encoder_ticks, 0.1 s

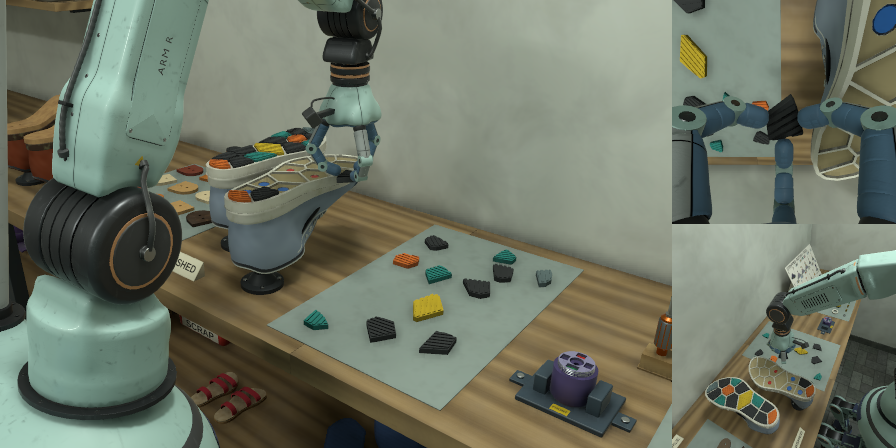R joints -12 7 107 -3 55 -54, 411 84 176, 1 0 -100, 40 92 0, 30, tips 0 -24 132, 19 11 132, -20 11 132. Torso joints 184. Base. Camera -301 -620 542, 63 66 -41, 72 -70 0
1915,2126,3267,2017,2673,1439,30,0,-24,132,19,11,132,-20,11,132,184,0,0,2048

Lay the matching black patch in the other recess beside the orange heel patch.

1847,2062,3327,2008,2692,1539,15,0,-19,130,12,6,128,-14,7,129,184,0,0,2048
